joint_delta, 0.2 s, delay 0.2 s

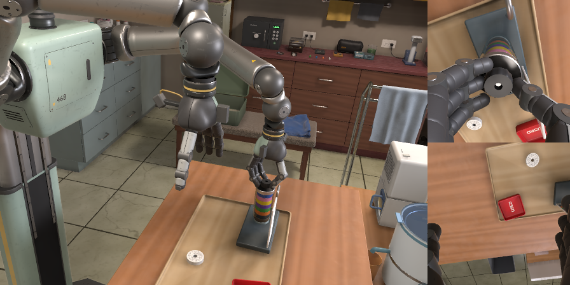R joints 137 21 -132 83 -75 46 52, 587 -204 383, 0 0 -100, 0 100 0, 126, tips 0 -75 145, 23 74 147, 0 74 147, -23 74 147. L joints 102 11 -119 56 -73 25 -61, 675 145 166, 0 -1 -100, 96 -30 0, 26, tips 0 22 145, 23 -15 145, 0 -22 147, -23 -16 145. Torso joints 816. Base. Camera 830 -824 760, -29 85 -44, 94 35 6

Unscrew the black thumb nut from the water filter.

R501501501503500499502500 L500503503505495495999485t500488496i500500500m500508498r500500500 B500500500
